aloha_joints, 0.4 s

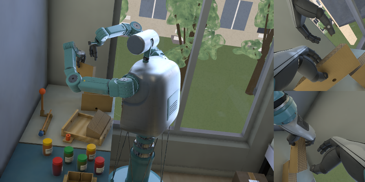R joints 132 12 -98 93 89 -104 108, 507 -63 1110, -5 -4 -100, 82 -57 -2, 53, tips 15 13 125, 21 81 125, 4 81 125. L joints 86 15 -52 73 90 -73 -31, 579 -21 1047, 7 -23 -97, -15 96 -24, 40, tips 15 -18 124, 21 -73 125, 4 -73 125. Torso joints 249. Base. Camera -603 1607 1941, 36 -81 -46, -87 -47 14
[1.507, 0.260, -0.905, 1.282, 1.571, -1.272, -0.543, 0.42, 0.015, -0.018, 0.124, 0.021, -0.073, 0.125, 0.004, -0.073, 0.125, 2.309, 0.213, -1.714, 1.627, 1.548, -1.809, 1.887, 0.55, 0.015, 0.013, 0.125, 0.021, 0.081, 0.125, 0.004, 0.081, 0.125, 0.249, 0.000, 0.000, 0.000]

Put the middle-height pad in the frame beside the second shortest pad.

[1.433, 0.417, -0.831, 1.438, 1.803, -1.470, -0.787, 0.27, 0.015, -0.028, 0.123, 0.021, -0.067, 0.124, 0.004, -0.069, 0.124, 2.307, 0.213, -1.714, 1.628, 1.547, -1.809, 1.888, 0.55, 0.015, 0.013, 0.124, 0.021, 0.081, 0.125, 0.004, 0.080, 0.125, 0.250, 0.000, 0.000, 0.000]
